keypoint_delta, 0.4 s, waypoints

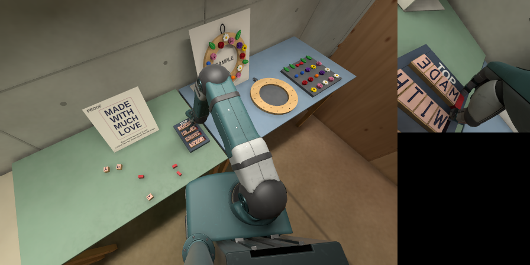R -40 907 586, 14 99 8, -54 0 84, 16, tips 15 25 125, 15 69 126, 6 44 74. Base. Camera 945, 0 87 49, 100 0 0

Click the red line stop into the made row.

R498500500493500514510500487t501510498i501490498m500500497 B500500500
